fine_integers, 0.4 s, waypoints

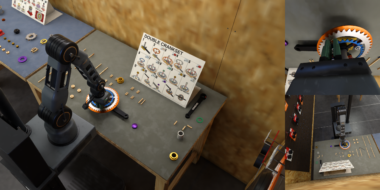R 320 -12 74, 0 0 -100, -15 99 0, 9. Base. Camera -278 -723 1273, 51 36 -78, 58 -82 0
32008,-1169,7401,2315,-31304,44,858,0,0,0

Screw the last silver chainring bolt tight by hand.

32277,-1649,7404,7063,-30639,-14,2358,-22,-1,2
